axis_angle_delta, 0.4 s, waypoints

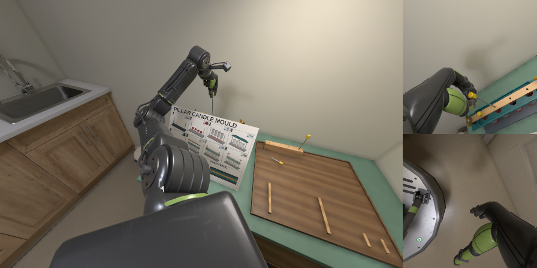R 123 -332 438, -71 23 -67, 61 -28 -74, 96, tips 15 -12 123, 21 106 124, 4 106 125, -13 107 122, -28 104 102. L 290 688 1119, 6 4 -100, -64 -76 -7, 4, tips 15 -35 124, 23 -57 126, 6 -50 125, -10 -43 56, -22 -42 51. Base. Head 73 42. Camera 45 82 1428, 22 71 -67, 96 -29 0

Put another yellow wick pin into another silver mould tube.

right position: 0.0 0.0 0.0; thumb: 0.0 0.0 0.0; index: 0.0 0.0 0.0; ring: 0.0 0.0 0.0
left position: 0.1 0.0 -3.5; gripper: 0.0; thumb: 0.2 -0.8 -0.2; index: -0.1 1.0 -0.4; middle: 0.0 -0.1 0.0; ring: 0.0 0.0 0.0; little: 0.0 0.0 0.0
base: 0.0 0.0 0.0
